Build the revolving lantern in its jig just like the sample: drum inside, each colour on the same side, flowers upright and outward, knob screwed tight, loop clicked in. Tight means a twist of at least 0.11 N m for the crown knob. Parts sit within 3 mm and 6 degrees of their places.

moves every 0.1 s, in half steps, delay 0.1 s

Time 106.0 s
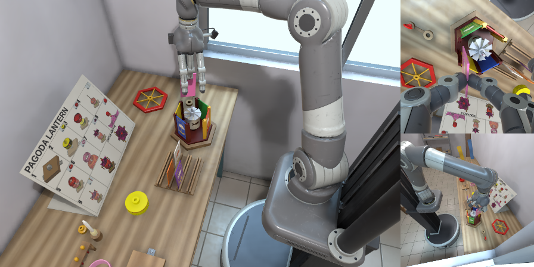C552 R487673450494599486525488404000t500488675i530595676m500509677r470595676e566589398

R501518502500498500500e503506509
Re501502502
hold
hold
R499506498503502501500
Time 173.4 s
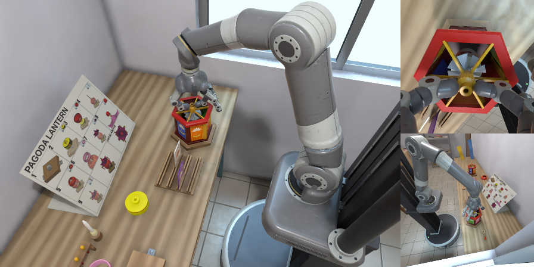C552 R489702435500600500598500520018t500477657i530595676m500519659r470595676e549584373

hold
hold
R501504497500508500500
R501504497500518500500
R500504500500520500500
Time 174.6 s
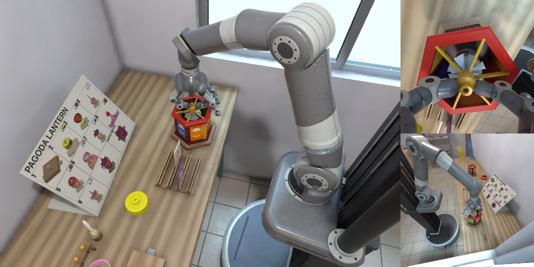C552 R489701435499600500600501503019t500477657i530595676m500519659r470595676e549584372

hold
Rt500508496m500487494
Rt500501499m500497499
Rt500499500m500501500
Rt500497500m500503500
Rt500496500m500504500
Rt500497500
hold
Ri500511494r500511494
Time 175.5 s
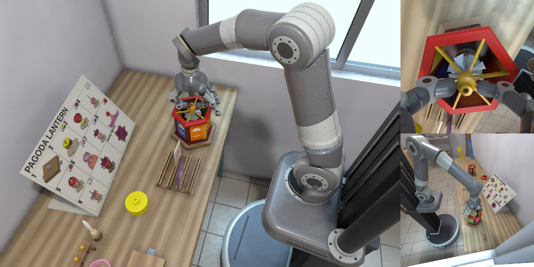C552 R489702435499600500600501502026t500473657i530595676m500523660r470595676e549584372

R500498500t500500501i500517491m500501500r500519489
R500494500500502500500t500501501i500519489r500520488
R502484499i500516489r500518488
R502466499500498500500i500511491r500511492
R500456506500490500500t500505500i500511491m500496501r500509493
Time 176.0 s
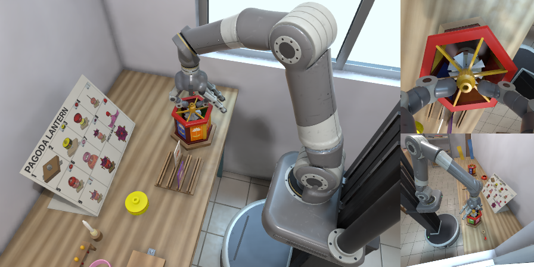C552 R489698435499600500600501502027t500474658i530617663m500524660r470619661e551583371

R500464519499478498500t500505500
R499476532499460498500m500495500
R497482546500442500500t500504500m500495500r500501499
R499484556500430500500t500503500
R499482562500424500500t500499500m500499500
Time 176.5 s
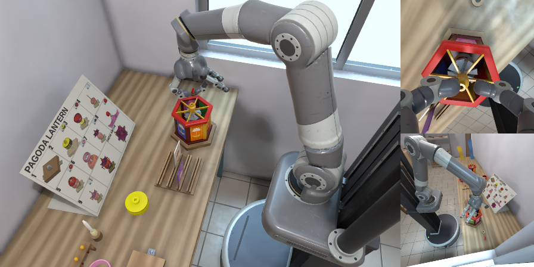C552 R489690445500600500589500545015t500479658i530625657m500517660r470624657e550584376

R499484564500420500500t500503498i500498502m500493497r500497503
R499486564500418500500t500500499i500499500m500499499r500500499
R499494562500418500500t500503498i500498502m500494497r500497503
R497508558500418500500t500501501i500501499m500503502r500501499
R496522554500420500500t500501501i500504496r500504496
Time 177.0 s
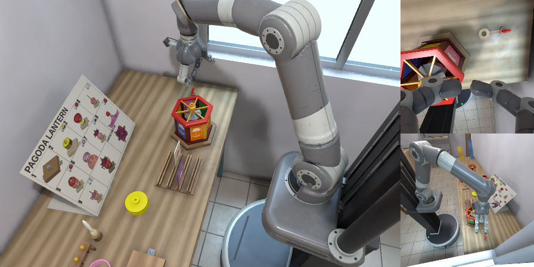C552 R489688462500600500532500595009t500481657i530622660m500513658r470621660e546590387

R495536553501420502500i500503497m500503502r500504497
R495544551501420502500i500503497r500503497
R496550548500422500500i500504496r500502498
R496554544500424500500
R496560542501424502500
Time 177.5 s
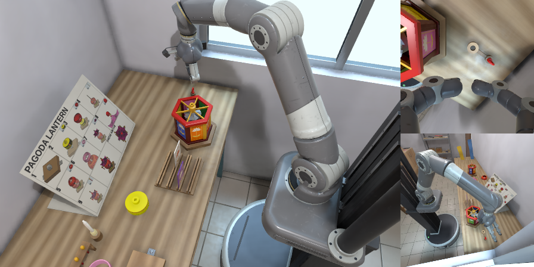C552 R488701476501600499457501590011t500481658i530622660m500516660r470625657e542599401

R498562543503426501500
R498566541503428501500
R496564537501432502500
R499560534501438502500
R500548530501448502500
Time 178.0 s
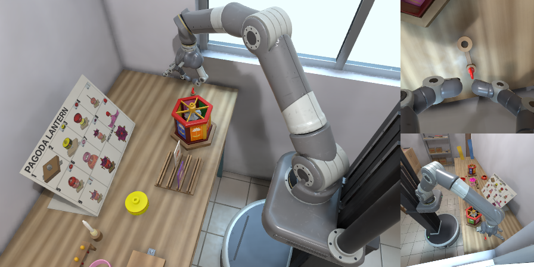C552 R487718487500600499410501544011t500481658i530622660m500516660r470625657e541609415

R500532519503464501500
R499518509503480501500
hold
R501500502500500500500
hold
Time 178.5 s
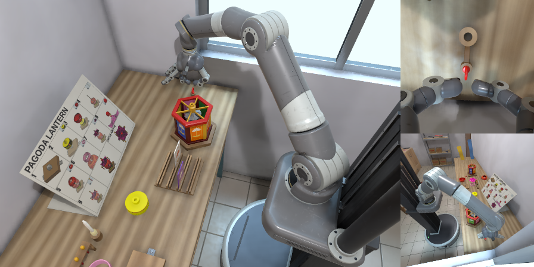C552 R487723490500600500404500527011t500481658i530622660m500516660r470625657e542613418

hold
R500510500e505504507
R501520502500498500500
R501530504
R499536503500498500500
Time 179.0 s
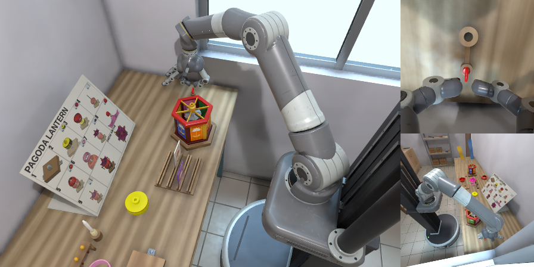C552 R487727490500600500403500526011t500481658i530622660m500516660r470625657e542615420

R501536502
R500534500
R500528500
R500520500t500504500i500503497m500496500
R502510499t500505500m500495500
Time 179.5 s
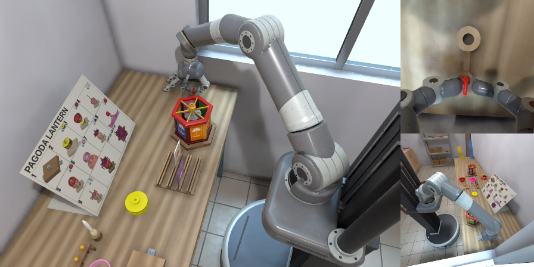C552 R487735490500600500403500526010t500482658i530622660m500516660r470625657e540618422

R502504499t500505500m500495500
R500502500t500499500m500495500
Rt500501498i500503497m500496497r500499501
Rt500505496i500500499m500491494r500494505
Rt500509495i500496503m500487492r500493506
R499498498t500509495i500493505m500487492r500493506
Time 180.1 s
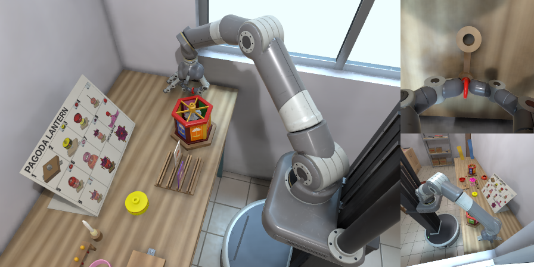C552 R487736490500600500403500526005t500483658i530619662m500512660r470622659e540619423

R499490498t500510495i500494504m500486492r500492506
R500480500i500496502r500492506
R500470500r500492506
R500462500i500502499r500492505
R501446496r500492505
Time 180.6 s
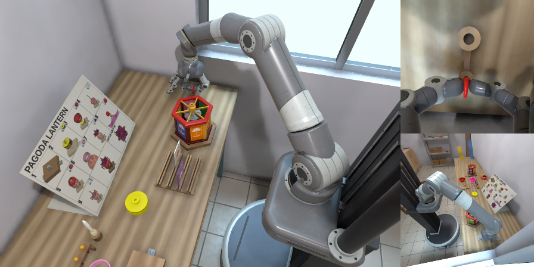C552 R487731490500600500403500526005t500484658i530604673m500512660r470611668e541616421

R500434489
R502432470r500493504
R503436448
R502434429
R505430418r500497501
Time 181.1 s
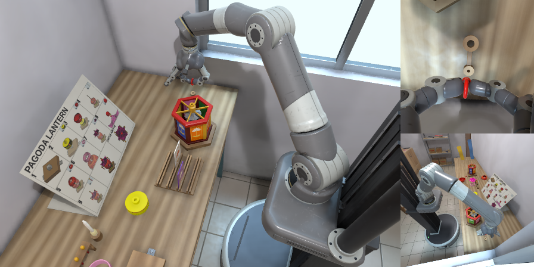C552 R487714482500600500403500526005t500484658i530608670m500512660r470601674e546603410

R505428413
R504428409497502499500r500497501
R500438404r500496502
R501448400
R501456400
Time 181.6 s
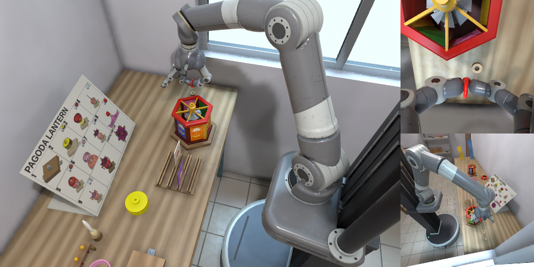C552 R488695457500600500404499526005t500484658i530608670m500512660r470596676e554588390

R501462406
R500476423
R501492442
R499508468
R500518487
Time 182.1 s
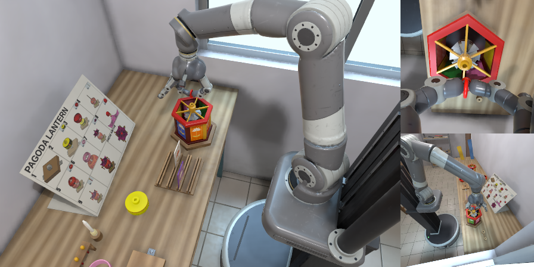C552 R488689436500600500404500526005t500484658i530608670m500512660r470595677e559582378

R499516498
R500506500
hold
hold
R500500500
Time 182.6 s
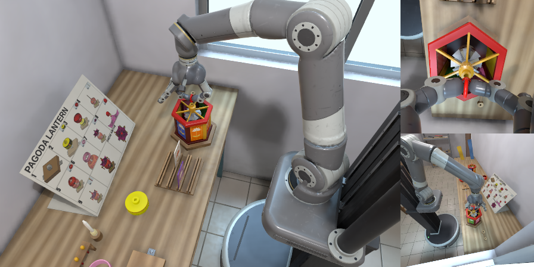C552 R489691435500600499404500526005t500484658i530608670m500512660r470594677e558583378

R500504500499498498500
R500510500501494496500
R500512500501494496500
R500510500
R500508500
R500508500
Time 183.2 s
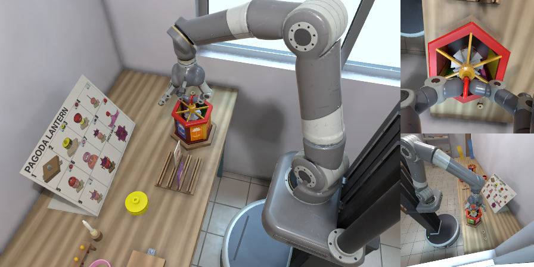C552 R489694435503600499403503523005t500484658i530608670m500512660r470594677e557583380

R500510500
R500508500
R500508500
R500508500
R500508500
